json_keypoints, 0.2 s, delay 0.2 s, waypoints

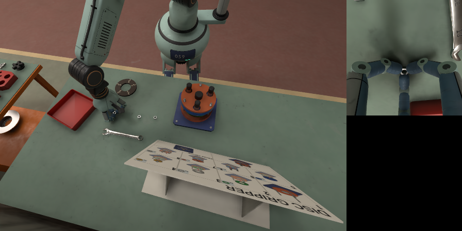R 458 -312 0, 0 0 -100, 39 -92 0, 10, tips 0 -13 133, 11 6 133, -11 7 133. Base. Camera 806 -47 614, -48 -2 -88, 1 100 -2
{"arm": {"points": [458.5, -312.7, 119.7, 452.7, -298.6, -0.3, 464.2, -326.0, -0.4], "thumb": [0.0, -12.7, 132.9], "index": [11.1, 6.3, 132.9], "middle": [-11.5, 6.6, 132.9]}, "base": [0.0, 0.0, 0.000]}

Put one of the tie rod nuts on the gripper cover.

{"arm": {"points": [458.4, -312.7, 118.3, 454.2, -303.0, -1.7, 462.2, -321.3, -1.8], "thumb": [0.0, -10.7, 130.9], "index": [7.1, 4.3, 129.9], "middle": [-7.5, 3.6, 129.9]}, "base": [0.1, 0.0, 0.000]}
